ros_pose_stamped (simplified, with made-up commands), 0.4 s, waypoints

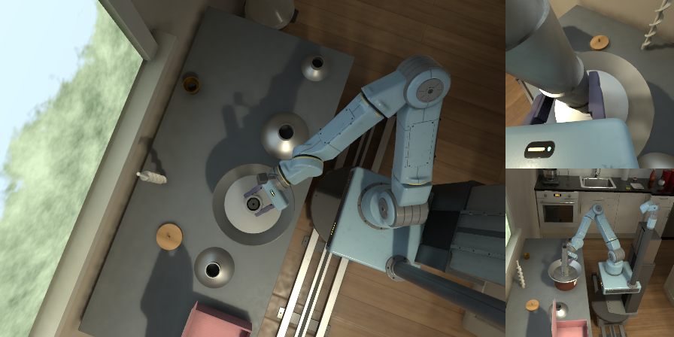R 507 127 987, 60 72 -33, 77 -64 1, 49. Base. Camera 492 143 1950, 3 -10 -99, -94 -33 0
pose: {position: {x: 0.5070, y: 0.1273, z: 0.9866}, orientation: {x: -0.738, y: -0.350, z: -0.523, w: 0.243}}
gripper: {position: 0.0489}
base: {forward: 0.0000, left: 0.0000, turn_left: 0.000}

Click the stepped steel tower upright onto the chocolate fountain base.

pose: {position: {x: 0.5079, y: 0.1283, z: 0.9703}, orientation: {x: -0.735, y: -0.346, z: -0.527, w: 0.248}}
gripper: {position: 0.0395}
base: {forward: 0.0001, left: 0.0002, turn_left: 0.000}
